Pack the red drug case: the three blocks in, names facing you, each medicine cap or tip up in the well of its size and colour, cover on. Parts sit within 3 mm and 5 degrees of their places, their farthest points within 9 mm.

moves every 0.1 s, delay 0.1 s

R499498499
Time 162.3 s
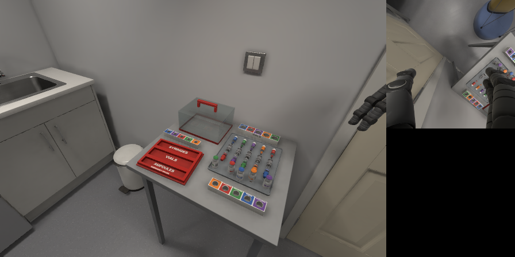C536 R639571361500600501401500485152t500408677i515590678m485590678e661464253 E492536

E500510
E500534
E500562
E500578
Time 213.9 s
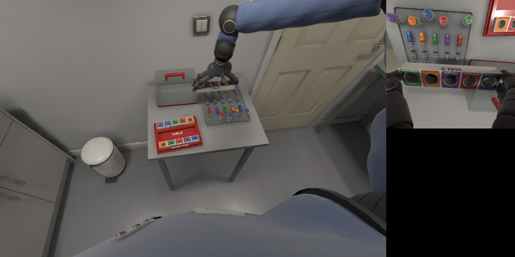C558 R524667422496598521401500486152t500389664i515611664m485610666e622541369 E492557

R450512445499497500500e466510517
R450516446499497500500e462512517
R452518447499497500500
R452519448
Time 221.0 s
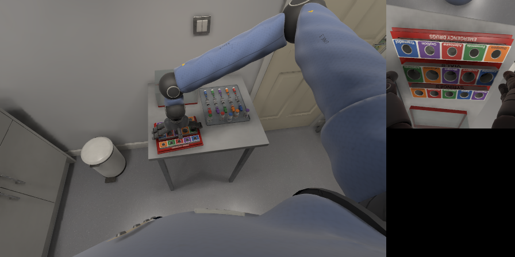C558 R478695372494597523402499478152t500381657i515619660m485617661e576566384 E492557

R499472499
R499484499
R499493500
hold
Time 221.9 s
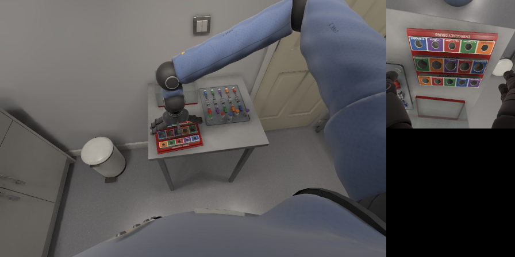C558 R478685372494597523402499478152t500381657i515619660m485617661e576558384 E492557

Rt500521516i500478515m500480514
Rt500522516i500477514m500477514
Rt500516510i500483509m500483509
Rm500491505
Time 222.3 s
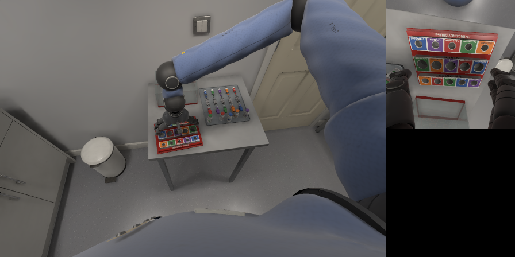C558 R478685372494597523402499478152t500403674i515596675m485597675e576558384 E492557

hold
Ri500499501
Rt500504500i500495500m500495500
R499497499t500512500i500487500m500487500
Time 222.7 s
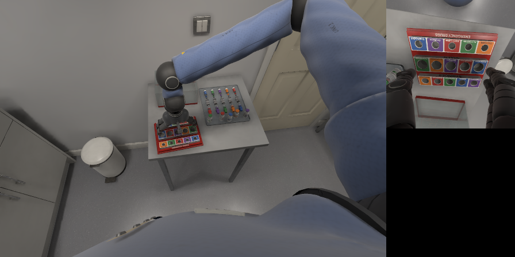C558 R478685372494597523402499478152t500409677i515591678m485591678e576558384 E492557

R499496499t500511500i500488500
R500493499t500510500i500489500m500489500
R501491499t500507500i500488500m500489500
R504489502t500506500i500488500m500489500
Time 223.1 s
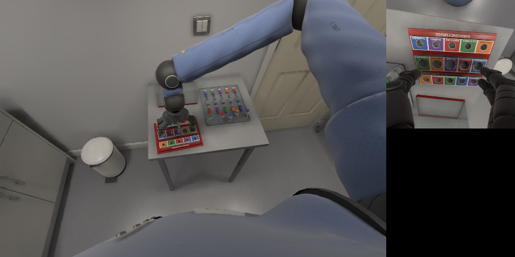C558 R478683372494597523402499478130t500422677i515575678m485575678e576557384 E492557

R507490505t500506500i500488500m500489500
R511492509499500500500t500506500i500488500m500489500
R515494511t500507500i500488500m500489500
R517495513499500500500t500508499i500488500m500489500e526495495
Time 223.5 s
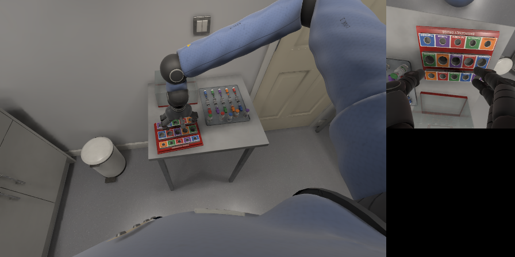C558 R482680376494597522402499478107t500430677i515559678m485561678e581554384 E492557

R518496513498500500500t500509499i500488500m500489500e526494494
R518497513497501500500t500509500i500488500m500489500
R518498513497501500500t500509500i500488500m500488500
R518499514498501500500t500510500i500488500m500488500
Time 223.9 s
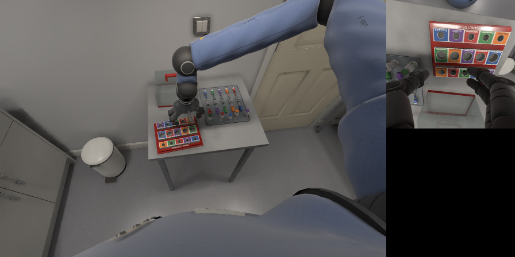C558 R489679381494598519402498479085t500440677i515546678m485549678e591552382 E492557

R518499514498501501500t500510500i500488500m500488500
R518500514497501501500t500512500i500488500m500488500
R519500514497501500500t500512500i500488500m500487500
R518501513497501500500t500512500i500495500m500488500e520499493
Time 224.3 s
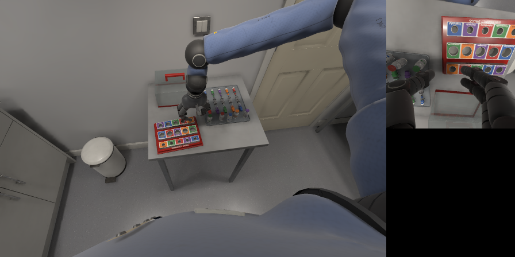C558 R498679388494599515402497480054t500455677i515530678m485533678e602552378 E492557

R518501513497501500500t500512500i500494500m500494500e520499493
R518501514497501500500t500512500m500495500e520500493
R518500514497501500500t500512500e518499493
R518501514498501500500t500502499i500496499m500496499
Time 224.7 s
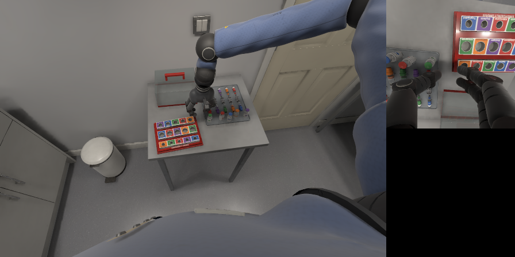C558 R507679394494599510402496482031t500470677i515523678m485524679e609551375 E492557

R518502514498501500500t500503500i500499500m500499500
R518503513497501500500t500503500
R518502514497501500500i500501500m500501500
R518502514497501500500
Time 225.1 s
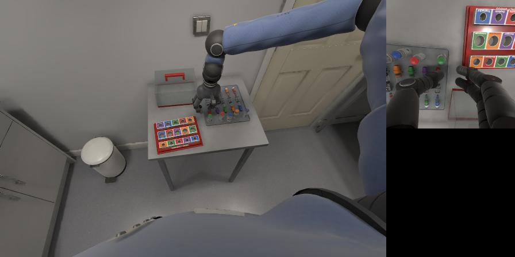C558 R513681400494600507402495483025t500474677i515522678m485522678e615552373 E492557

R518503513497501501500
R518503513498501500500
R518504513498501500500e508501496
R516504513498501500500e504500498
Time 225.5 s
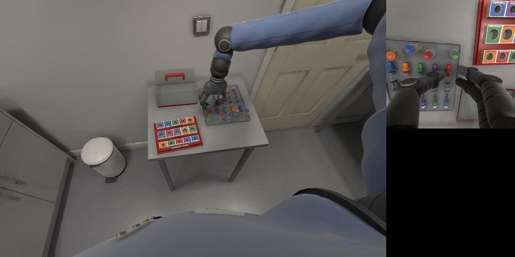C558 R523683407493600502401493485024t500476677i515522678m485522678e620553370 E492557

R516505512498501500500
R514504511
R513507508
R510505507500500500500
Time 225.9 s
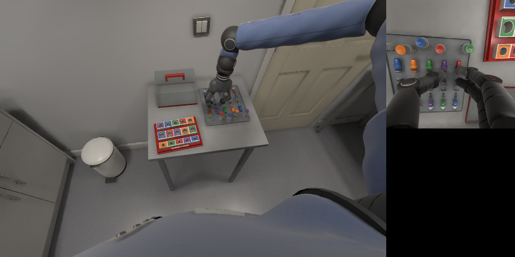C558 R529686412493600499401493486024t500476677i515522678m485523678e622554369 E492557

R509506506
R506506504
R503507502
R501506501
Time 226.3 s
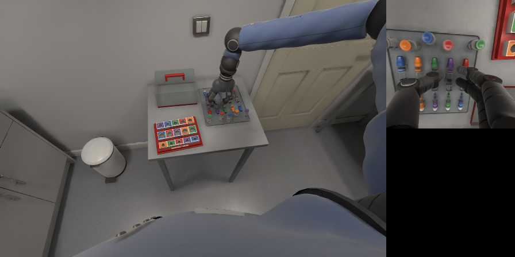C558 R533690415493600499401493486024t500476677i515522678m485523678e624555368 E492557

R500506499
R499504498
hold
R499499499
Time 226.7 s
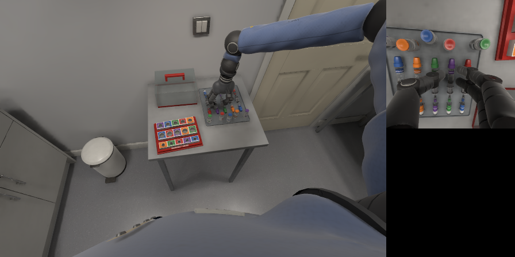C558 R533693415493600499401493486024t500476677i515522678m485523678e623557368 E492557

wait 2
R498499500500500499500
R496501500500500498500
R494502501501499497500
R495502501501499497500
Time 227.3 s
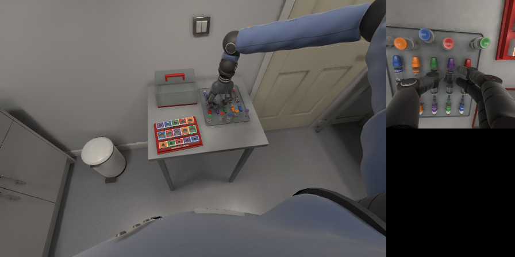C558 R532693415494600499401494486024t500476677i515522678m485523678e622557369 E492557

R497502500
R499504499
R500505499
R500504499t500501500i500499500m500499500
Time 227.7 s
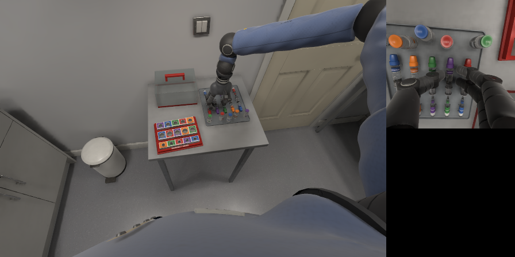C558 R532695416497600500401497485024t500476677i515522678m485523678e619558370 E492557

R499504499t500504499i500497499m500497499
R499504499t500501500i500499500m500499500e498502501
R499505498t500503499i500498499m500497499
R499504498t500500501i500501500m500500501
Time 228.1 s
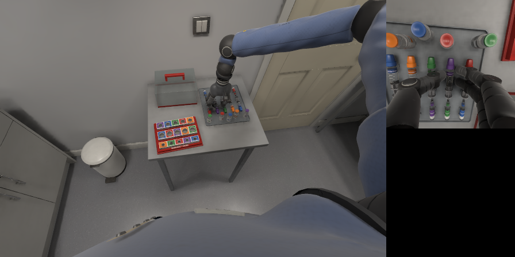C558 R532697416496600500401496485020t500478676i515521678m485521678e618559371 E492557

Rt500503499i500498499m500498499
Rt500499501i500500501m500500501
Rm500498500
Ri500497501m500496501
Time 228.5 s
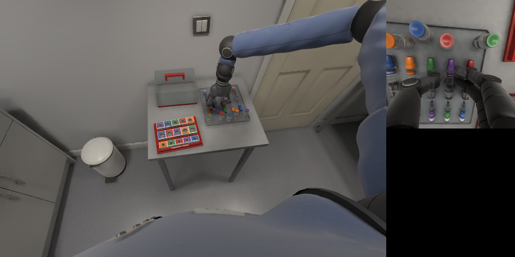C558 R532698416497600500401497485019t500479676i515520678m485520678e618559371 E492557

Ri500495500m500495500
Ri500495500m500495500
Ri500495500m500500499
Rt500504499i500499500m500498499
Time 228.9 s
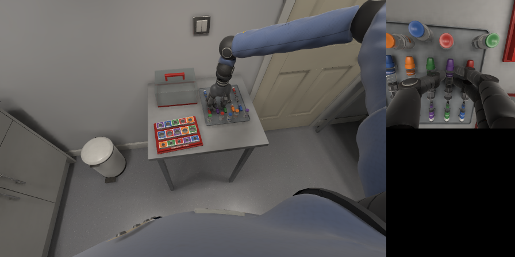C558 R532698416496600500401496485017t500477677i515517678m485516679e618559371 E492557

Rt500506498i500498499m500496499
Rm500496499
Ri500497498
hold
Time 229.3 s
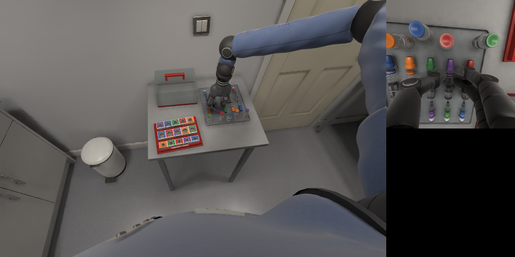C558 R532698416496600500401496485015t500479677i515517678m485516678e618559371 E492557

Rm500496499
hold
R500495499
R499491499
R490482495501502501500
R480473489501505502500
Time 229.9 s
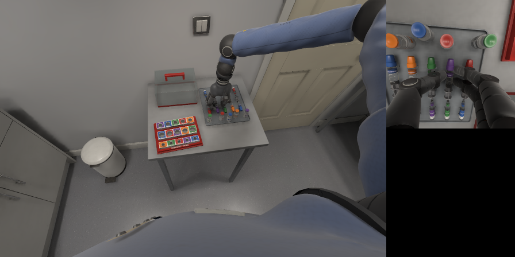C558 R531696415496600500401496486014t500479677i515516678m485516678e618558371 E492557

R473472485503513506500
R471478483506521512500e525504486
R473485483507527516500
R476487484506528518500
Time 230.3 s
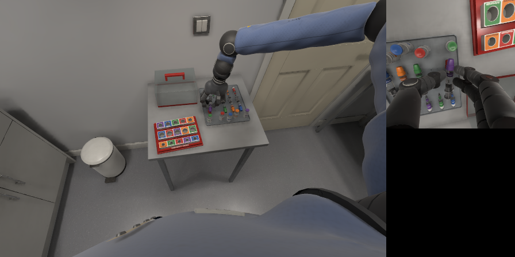C558 R520686410485599509402484508014t500479677i515516678m485516678e624557368 E492557

R476489485504528520500
R476490485503528522500
R476491486502527524500e535527469
R476492486501526525500
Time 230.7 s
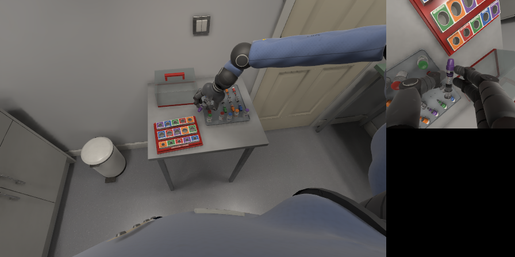C558 R511682405467592522417461540014t500479677i515516678m485516678e638565358 E492557

R475492485499525526500
R475493485498524526500
R476492486497523527500e521535470
R476492486496522529500e518536470
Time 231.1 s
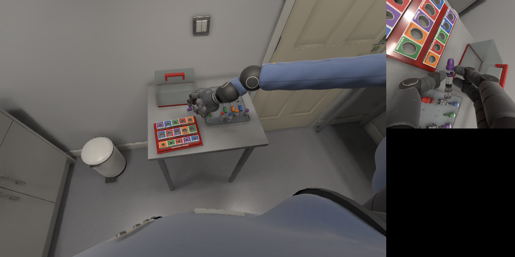C557 R499678399446575539461437567014t500479677i515516678m485516678e648578348 E492557

R476493486494520530500e514538471
R475494486494518531500e508542473
R475494486493516531500e503544475
R476495486492515532500e498546477
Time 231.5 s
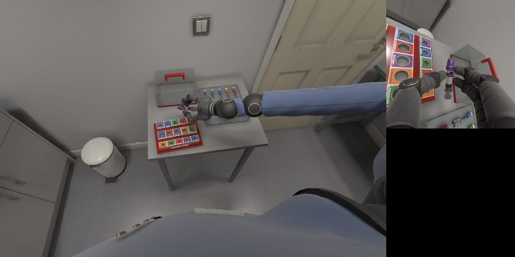C557 R488675394431553550509438578014t500479677i515516678m485516678e652593338 E492557

R476495486492513533500e493548478
R475496486491511533500e488550479
R474496486491509533500e483550481
R473497485490508533500e478551482
